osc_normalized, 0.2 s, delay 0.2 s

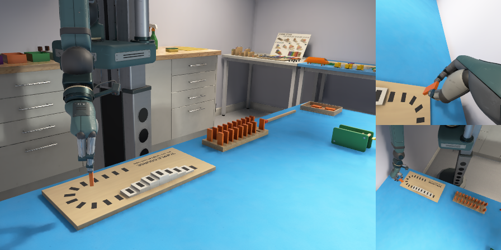R 455 451 127, 1 2 -100, 68 73 3, 9, tips 15 30 124, 16 63 125, 6 44 69. Base. Camera 885 972 433, -80 -50 -31, -54 84 2

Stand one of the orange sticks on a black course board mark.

[-0.008, -0.005, -0.127, 0.000, 0.000, 0.000, 1.00, 0.000, 0.000, 0.000, 0.000, 0.000, 0.000, 0.000, 0.000, 0.000, 0.000, 0.000, 0.000]
